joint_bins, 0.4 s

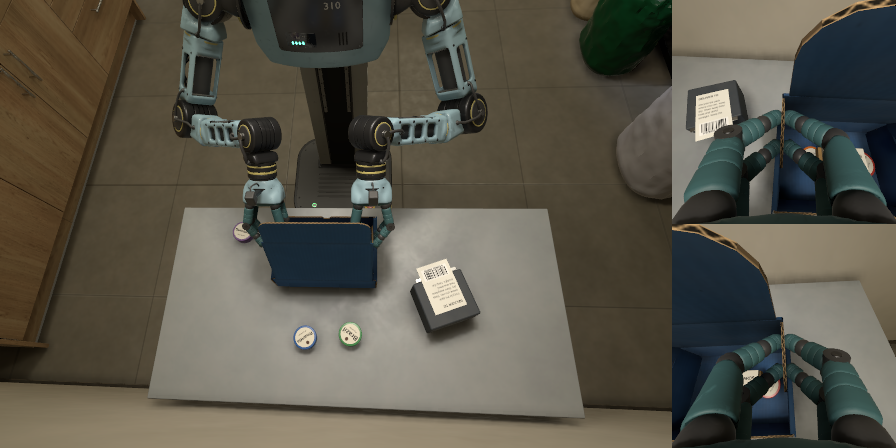R joints 36 23 -43 118 7 -94 139, 552 -104 192, 74 -1 -67, -3 -100 -2, 0, tips 18 -8 131, 19 6 131, -19 8 131, -19 -6 130. L joints 34 25 -41 120 8 -93 138, 551 123 192, 75 2 -66, 4 -100 1, 0, tips 18 6 130, 19 -8 130, -19 -9 130, -19 5 130. Torso joints 702. Base. Camera 823 116 966, -36 -8 -93, -4 100 -7

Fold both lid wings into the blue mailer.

96 147 104 148 63 162 164 0 128 128 128 128 128 128 128 128 128 128 128 128 93 147 105 148 61 165 165 0 128 128 128 128 128 128 128 128 128 128 128 129 128 128 128 128
